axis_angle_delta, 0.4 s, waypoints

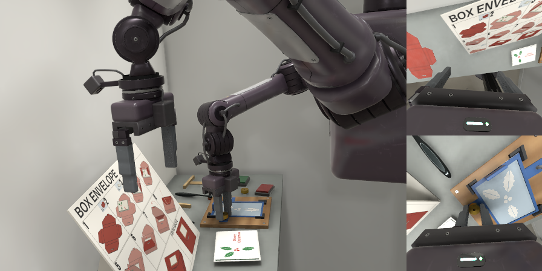R 464 -172 33, 0 0 -100, -27 -96 0, 26. L 383 268 311, -1 0 -100, 0 -100 0, 110. Base. Camera 24 788 511, 44 -87 -23, -90 -43 -8

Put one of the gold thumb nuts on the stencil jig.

right position: 0.1 0.1 0.0; rotation: 0.09 -0.80 0.60 0.5; gripper: 4.1
left position: 0.0 0.1 0.0; rotation: 0.15 -0.98 0.10 0.3
base: 0.0 0.0 0.0
